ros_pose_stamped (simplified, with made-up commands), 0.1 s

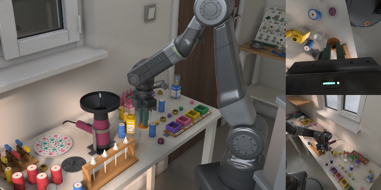R 364 269 131, 0 0 -100, -96 -28 0, 14. Base. Camera -715 583 831, 85 -24 -46, -26 -96 2
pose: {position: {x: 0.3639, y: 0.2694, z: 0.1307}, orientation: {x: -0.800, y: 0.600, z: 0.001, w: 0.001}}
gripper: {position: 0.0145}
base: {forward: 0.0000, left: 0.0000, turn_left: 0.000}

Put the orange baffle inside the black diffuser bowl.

pose: {position: {x: 0.3679, y: 0.2871, z: 0.1807}, orientation: {x: -0.800, y: 0.600, z: 0.002, w: 0.000}}
gripper: {position: 0.0000}
base: {forward: -0.0001, left: 0.0000, turn_left: 0.000}
